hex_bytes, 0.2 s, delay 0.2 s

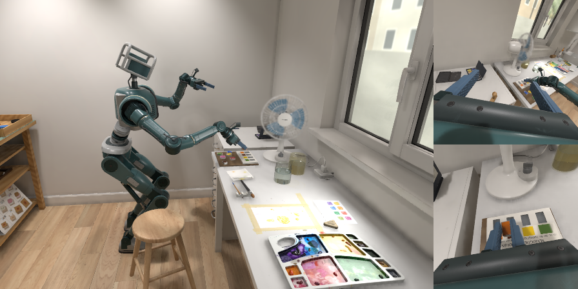R 180 604 1618, 75 64 16, 21 0 -98, 19. L -49 310 1996, 86 24 -45, -46 0 -89, 110. Base. Camera 675, 1 34 94, 100 -2 0

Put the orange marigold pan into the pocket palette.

7967E287F7F4800807EB1800800800800800800000800800800
